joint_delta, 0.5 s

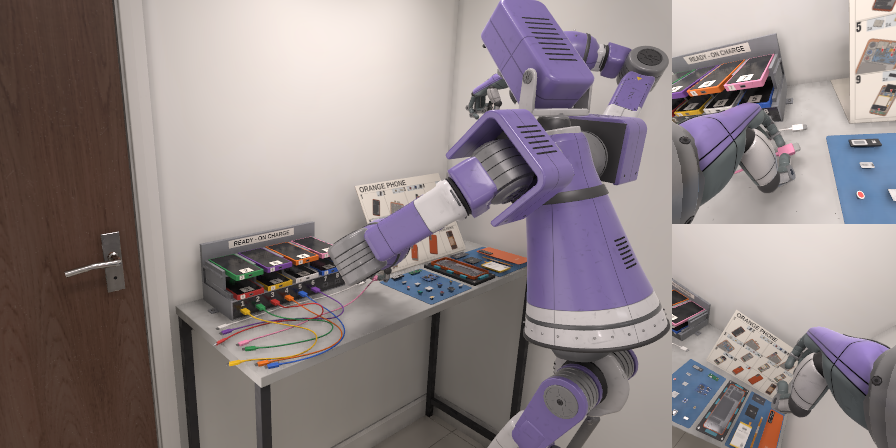R joints 17 126 27 114 112 -67 39, 400 -274 1331, 0 0 -100, 100 0 0, 11, tips 17 28 106, 17 66 108, 6 43 74, -10 40 66. L joints 60 41 -75 113 14 -73 105, 467 77 891, 12 -33 -94, -93 -38 1, 4, tips 18 -33 106, 19 -60 108, 7 -44 63, -10 -42 56. Torso joints 504. Base. Camera -479 1000 1428, 74 -61 -27, -63 -77 1

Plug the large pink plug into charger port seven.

R499500500500499501501501t500500499i500500500m500500500r500500501 L487448553496474307624496t500497499i501505498m500500500r500501501
